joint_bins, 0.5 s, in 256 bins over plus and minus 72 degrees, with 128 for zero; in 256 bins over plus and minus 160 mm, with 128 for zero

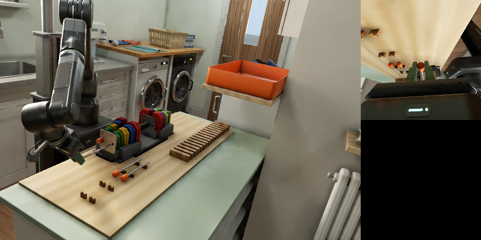R joints 49 49 76 23 83 -147, 374 -320 82, 0 58 -81, -100 1 0, 19. Torso joints 517. Base. Camera 1011 -914 573, -41 84 -35, 87 48 14

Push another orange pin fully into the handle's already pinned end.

123 123 139 131 122 130 22 128 128 128 128
